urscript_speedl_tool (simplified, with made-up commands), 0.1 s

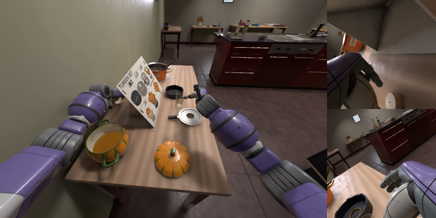R 151 358 515, -50 51 70, 81 -3 59, 85, tips 15 -4 124, 21 96 126, 4 96 125, -12 97 122. L -309 460 588, -42 83 37, -65 2 -76, 33, tips 15 -14 124, 15 -80 126, 6 -44 74, -9 -40 66. Base. Head 5 43. Camera 505, 0 68 74, 100 0 0

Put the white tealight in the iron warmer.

right: speedl(in_tool([0.000, 0.000, 0.000, 0.00, 0.00, 0.00]), a=5)
right: rq_move(29)
right: set_thumb([0.000, 0.000, 0.000])
right: set_index([0.000, 0.000, 0.000])
right: set_middle([0.000, 0.000, 0.000])
right: set_ring([0.000, 0.000, 0.000])
left: speedl(in_tool([0.006, -0.002, 0.084, 0.00, 0.00, 0.00]), a=5)
left: rq_move(166)
left: set_thumb([-0.001, -0.009, 0.000])
left: set_index([0.000, 0.000, 0.000])
left: set_middle([0.000, 0.000, 0.000])
left: set_ring([0.000, 0.000, 0.000])
set_base([0.000, 0.000, 0.00])
set_head([0.00, 0.00])
